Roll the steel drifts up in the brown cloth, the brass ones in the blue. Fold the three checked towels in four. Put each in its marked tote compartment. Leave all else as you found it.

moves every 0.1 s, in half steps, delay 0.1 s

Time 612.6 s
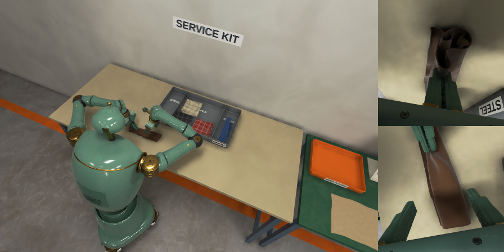C552 R451800478468593514541500591080e528775440 L427814487547586478541500591003e331777513

hold
hold
L498504498500500498500
L496508497499500496500
L496508497499500496500
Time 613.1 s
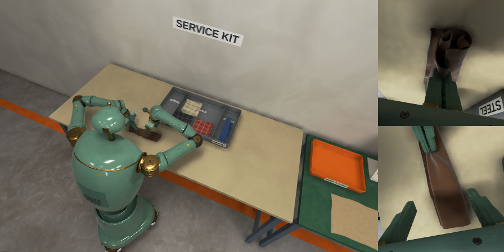C552 R451800478468593515541500591080e528775440 L427815486548585478541500591003e331778513

L496508497499500496510
L498504498
hold
hold
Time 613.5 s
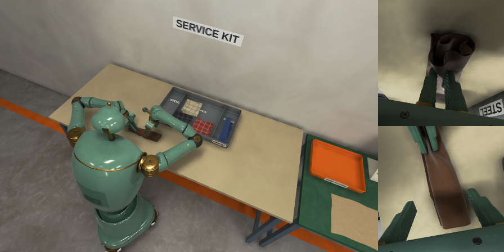C552 R451800478468593514541500591080e528775440 L427816486550584478541500591013e329780512

L500500498500500500513
hold
L498500500500500500520
L491496505498500500500
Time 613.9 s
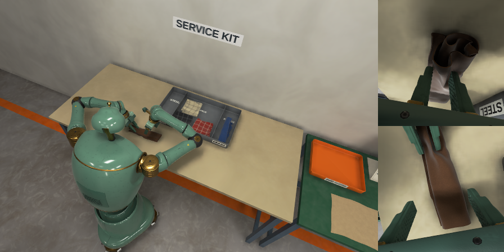C552 R451800478468593515541500591080e528775440 L427816486550584478542500591040e329780512

L486494512498500498519
L484494514
L482492513498500498519
L482492513498500498500
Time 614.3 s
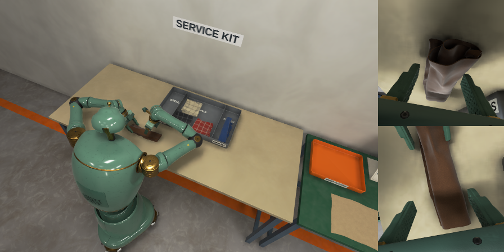C552 R451800478468593514541500591080e528775440 L424815489551583477542500591079e326780511

L482494513498500498500
L489496506
hold
hold
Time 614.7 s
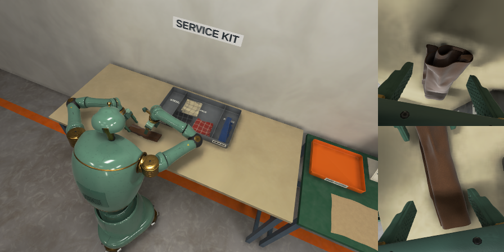C552 R451800478468593514541500591080e528775440 L421814491552582476541501591084e321781509

R498502502501500496500 L483482507
R495506505497500493503 L465466517502498502500
R493506507495498491500 L456460519503498505500
R494506509497498491503 L458462520
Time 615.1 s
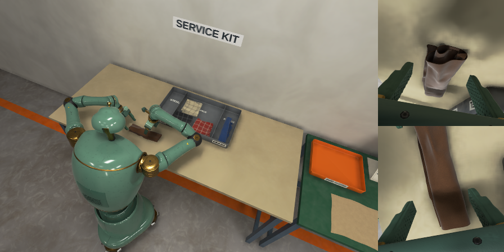C552 R450801479471595513541500591083e527774441 L416810493551583477541500591084e318778508

R495506507497498491500 L460462520501500504500
R493508507497500491500 L458460520501500506500
R489512508496498489500 L459460528501498506500
R486516510494496485500 L460460536501498504500
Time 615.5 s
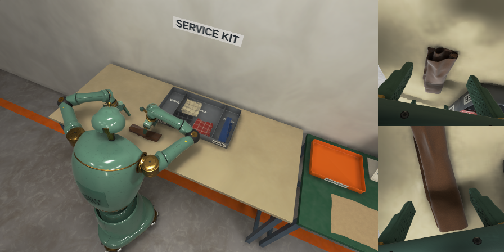C552 R449803481477597510540500592085e524772445 L407801498548585478540500592084e311773505

R482520511495498483500 L459460540503498505500
R482520511495498483500 L459460540503498505500
R482520509494496485500 L461460540501498504500
R484520512494496485500 L461460540501498504500
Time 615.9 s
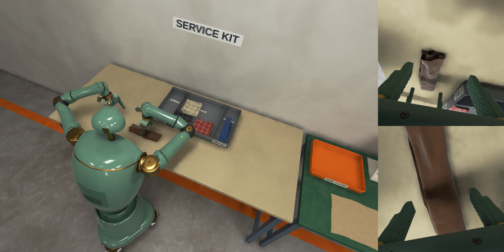C552 R445807484489599505538500593085e516769452 L398792507546586481539500592084e307769501

R484518512495498483500 L461460540503498507500
R484516510494498485500 L464462537
R489510504497498491500 L476476523
hold
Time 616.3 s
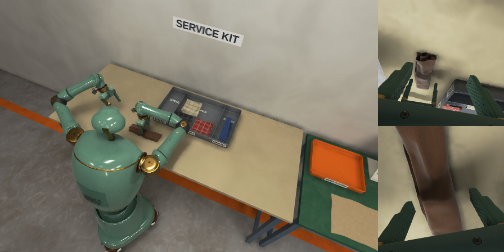C552 R442811486500600500536501593085e508767458 L390784516544588482538500593084e305766500

hold
hold
R500510500
R500522500
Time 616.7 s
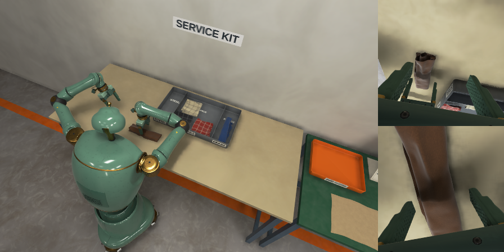C552 R442811486500600500536500593085e507766459 L390784516544588482538500593084e305765500

R500526500
R500526498500500500492
R498524498
R498522498500500500483
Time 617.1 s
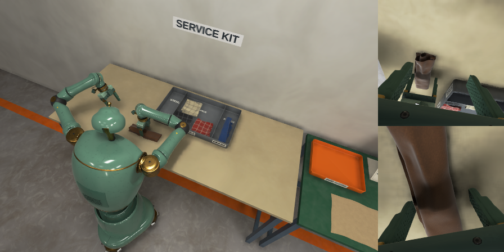C552 R442817487500600500536500593077e507771459 L390784516544588482538500593084e305765500

R500516498
R500510498
hold
hold
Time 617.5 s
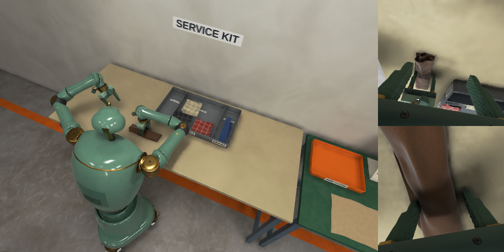C552 R442820486500600500536500593066e508774459 L390784516544588482538500593084e305765500

hold
R500500500500500500494
hold
hold
hold
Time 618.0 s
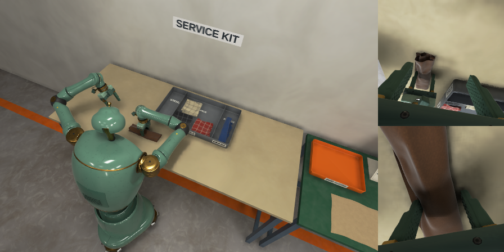C552 R442820486500600499536501593060e508774459 L390784516544588482538500593084e305765500

R500500500502500500494
hold
R500502498
hold
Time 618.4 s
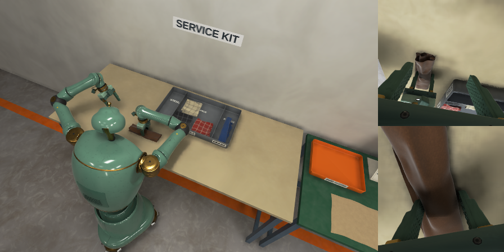C552 R442820486500600500536500593054e508774459 L390784516544588482538500593084e305765500

R500502500500500498495
R500504500
R500506500
R500506500500500500490
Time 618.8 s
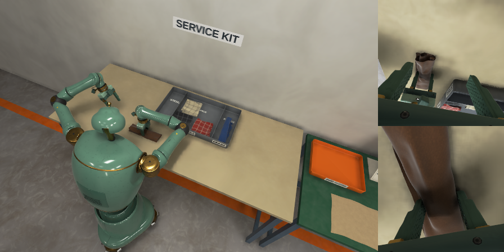C552 R442820486500600500536500593050e507774459 L390784516544588482538500593084e305765500

R500506500500500500490
R502506500502500500490
hold
R502506500502500498490
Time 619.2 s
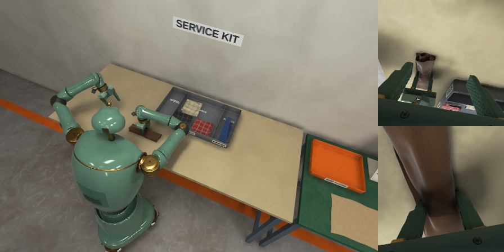C552 R442820486500600499536501593045e508774459 L390784516544588482538500593084e305765500

hold
hold
hold
R500496500502502500500
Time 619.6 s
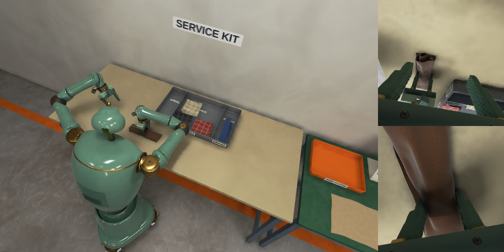C552 R442820486500600500536500593045e508774459 L390784516544588482538500593084e305765500

R502484502502506500500
R502468502500514500500
R503454505500524500500
R507444509500532498500
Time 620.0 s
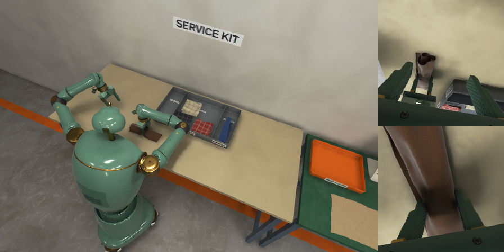C552 R442816487499600500543501590044e508771459 L390784516544588482538500593084e305766500

R512436516500536498500
R517436523502536500500
R523442532502538500500
R532454543502538500500
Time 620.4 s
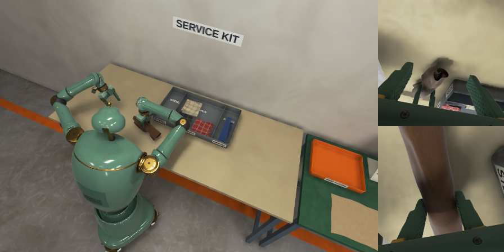C552 R445804491499600500565500576044e508759457 L390784516544588482538500593084e305765500

R540464553502538500500
R549478560502538500490
R553494561502536500485
R533502538502522498500
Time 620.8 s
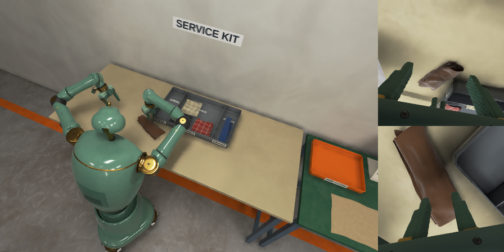C552 R454798503499600501584501554020e508754455 L390784516544588482538500593084e305765500

R510502512
hold
hold
R499504482500488500527
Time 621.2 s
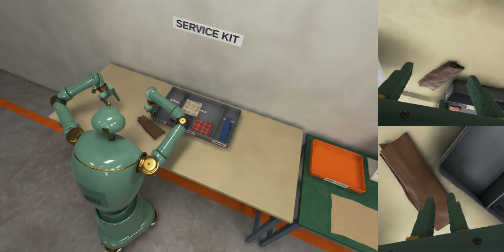C552 R457798507499600501588500548020e508754456 L390784516544588482538500593084e305765500

R497510465498476500540
R496512459498470500539
R496512459498470500540
R496510459498470500500
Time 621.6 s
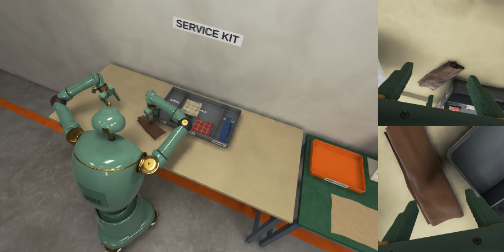C552 R457800500500600501578500563088e511756454 L390784516544588482538500593084e305765500

R496510461498472500500
R498506475498484500500
hold
R500500498500500500500
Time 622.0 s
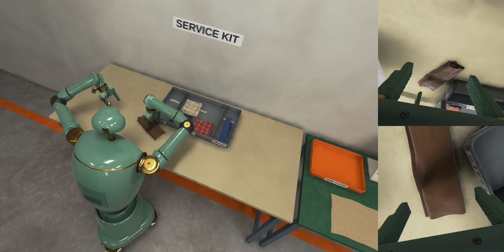C552 R456802493500600500567500574100e514758452 L390784516544588482538500593084e305765500

hold
hold
R500516500500500500496
R498532500500500500492
R500540498
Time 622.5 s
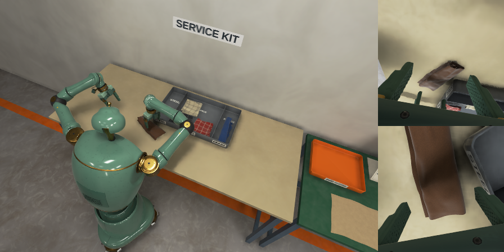C552 R456803493500600500567500574098e514760452 L390784516544588482538500593084e305765500

R500540498
R500534498
R498528498
R498526498
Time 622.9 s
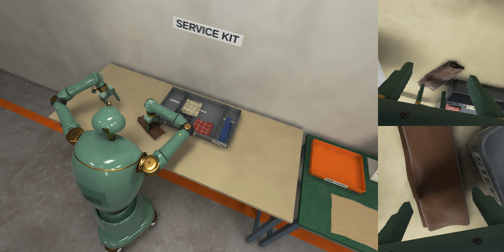C552 R456812493500600500567500574092e515766453 L390784516544588482538500593084e305765500

R500528498
R500526498
R500524500500500500491
R498514498
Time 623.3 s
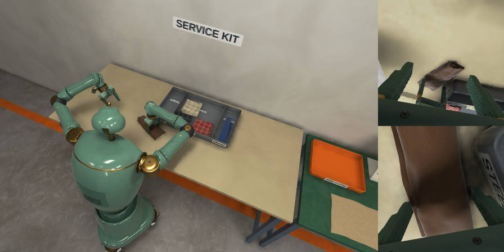C552 R456818493500600500567500574092e515770453 L390784516544588482538500593084e305765500

R497504495500500500491
R497500495
R497498495500500500490
R495498495500498500490
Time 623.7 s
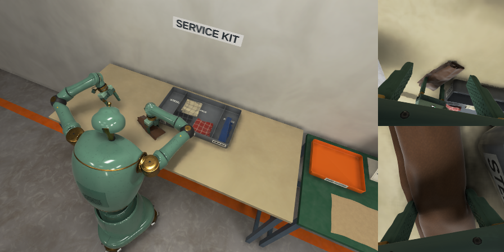C552 R456820493500600500567500574075e515772453 L390784516544588482538500593084e305765500

R495498495500498500494
R497500493500500500500
R497500493500500500490
R497498495
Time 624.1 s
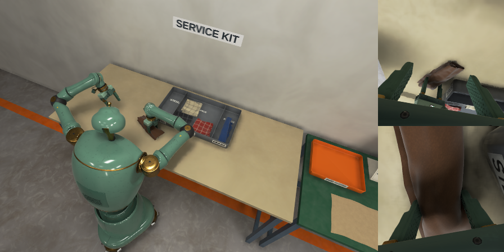C552 R455820492500600500567500574059e515772454 L390784516544588482538500593084e305765500

R497498495500500500490
R497500495500500500490
R497500495500500500494
hold
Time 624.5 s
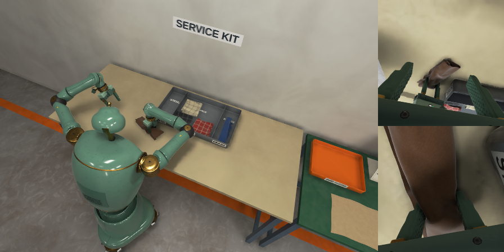C552 R454820491500600500567500574046e515771454 L390784516544588482538500593084e305765500

hold
R500500500500500500490
hold
hold
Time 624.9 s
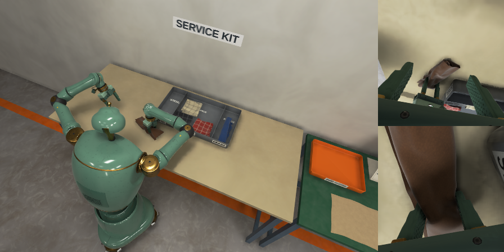C552 R454820491500600500567500574044e515771454 L390784516544588482538500593084e305765500

hold
R489498504
R476498512500498500500 L496502501500500500493
R463500518500496500500 L475514518500504500500
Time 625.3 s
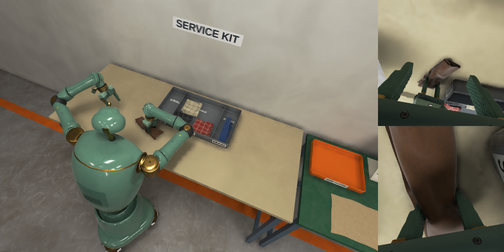C552 R453820492500600500567500574044e514771454 L390784516544588482538500593084e305765500

R454500519502494500500 L452526535500510500488
R450498520502492500500 L443532542500512500500
R450498520502492500500 L445534540500510500500
R452500519500492500500 L460530532500508500500
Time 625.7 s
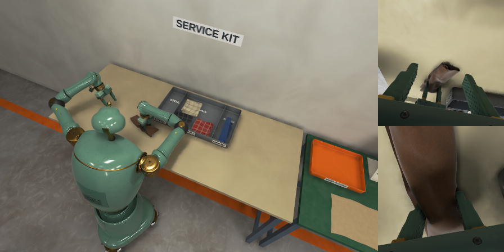C552 R443820497501600500563500578044e506771460 L380790523543588479544500590070e302769498

R451500517500492502500 L476526521500506500500
R451500517502492502500 L485524516500504498500
R451498519502490500500 L485524516500502498500
R451498519502490500500 L483526516498502498500
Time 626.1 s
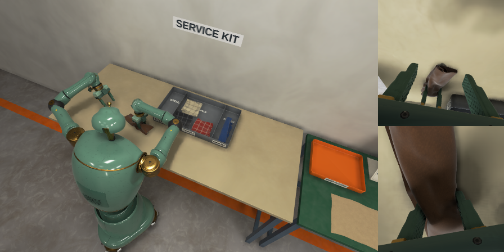C552 R433820501500600500558500581044e496772465 L375796529543587477548500588070e300772496

R451500519502492500500 L484526514498504498500
R453500517500492500500 L486524514
R453498515500492500500 L486522514500502500500
R457500514502492502500 L491514509500502500500
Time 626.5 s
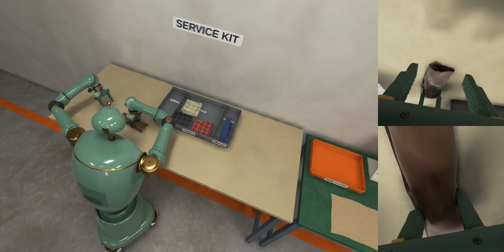C552 R422820505501600499553500585044e485772469 L372802532544586475550500587070e299774496

R468500511
R483498505 L500498498
hold
hold
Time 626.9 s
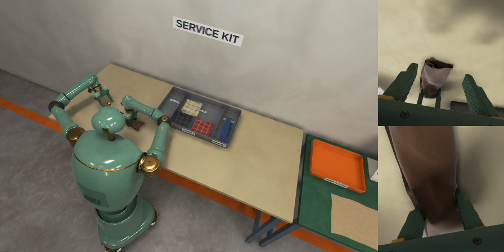C552 R417820507500600500550500586044e478773471 L371803533543586475550500586070e299775496

hold
R503496505
R506496511
R508496515
R508498515
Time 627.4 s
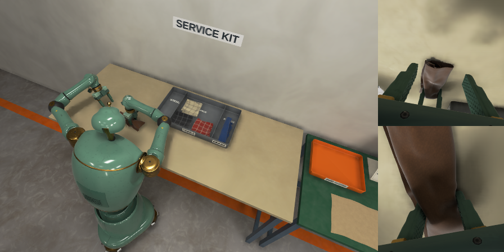C552 R417820508500600500550500586044e478773471 L371803533543586475550500587070e299775496

R508498513
R508498513500500500510
R510498514
R508498513502500498525
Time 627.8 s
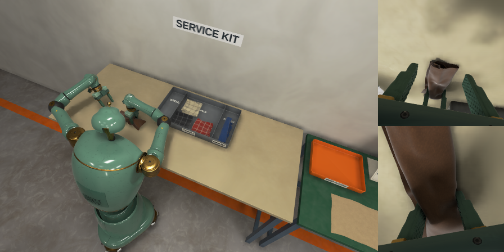C552 R419820512500600499550501587047e478774471 L371803533543586475550500587070e299775496

R508498511
R508496511500500500500 L503500496502500500485
R506478503 L512506488507500509500
R503460494500500500504 L522512477511500520472
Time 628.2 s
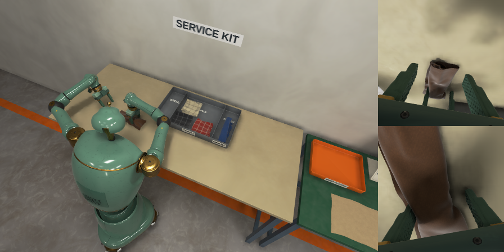C552 R421819515500600500550500587073e477774471 L371803533543587475550500586068e299775496

R502450490 L527514472512500524500
R502452486500500500486 L524514473513500522500
R506472473 L522512477513500520500
R513492457500500500477 L520512479511500518496
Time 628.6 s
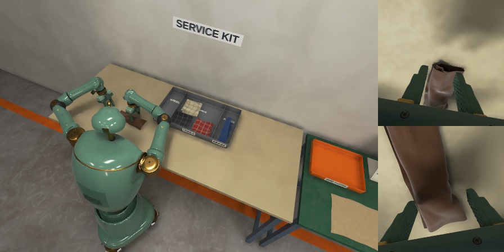C552 R421810513500600500550500587072e478767471 L376806528529594483550500586040e302774498

R516500450 L519512481510500516500
R514502448500500500486 L519512481508500515500
R514502448 L519512481508500515500
R514502452 L517510482508500513500
